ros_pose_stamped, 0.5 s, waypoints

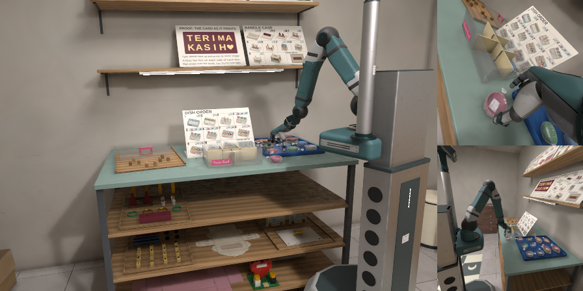R 479 133 83, 4 3 -100, 97 25 5, 50, tips 15 2 125, 15 91 126, 6 44 74. Base. Camera -766 1222 466, 84 -49 -22, -51 -86 -3
pose: {position: {x: 0.4792, y: 0.1333, z: 0.0830}, orientation: {x: 0.611, y: 0.792, z: 0.026, w: 0.008}}
gripper: {position: 0.0501}
thumb: {thumb_x: 0.0152, thumb_y: 0.0023, thumb_z: 0.1246}
index: {index_x: 0.0148, index_y: 0.0910, index_z: 0.1256}
middle: {middle_x: 0.0065, middle_y: 0.0438, middle_z: 0.0740}
base: {forward: 0.0000, left: 0.0000, turn_left: 0.000}

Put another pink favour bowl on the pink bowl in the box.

pose: {position: {x: 0.4829, y: 0.1337, z: 0.0386}, orientation: {x: 0.616, y: 0.788, z: 0.027, w: 0.002}}
gripper: {position: 0.0505}
thumb: {thumb_x: 0.0145, thumb_y: 0.0015, thumb_z: 0.1245}
index: {index_x: 0.0149, index_y: 0.0912, index_z: 0.1256}
middle: {middle_x: 0.0065, middle_y: 0.0439, middle_z: 0.0741}
